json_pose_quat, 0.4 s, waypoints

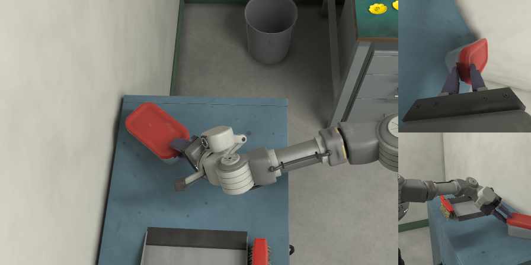R 698 91 78, 80 7 -59, 59 6 81, 28. Camera 221 346 1198, 38 -25 -89, -66 -75 -7
{"arm": {"position": [0.698, 0.091, 0.078], "rotation": [0.306, 0.600, 0.659, 0.334], "gripper": 0.028}}

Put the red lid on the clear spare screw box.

{"arm": {"position": [0.694, 0.091, 0.065], "rotation": [0.330, 0.588, 0.644, 0.360], "gripper": 0.000}}
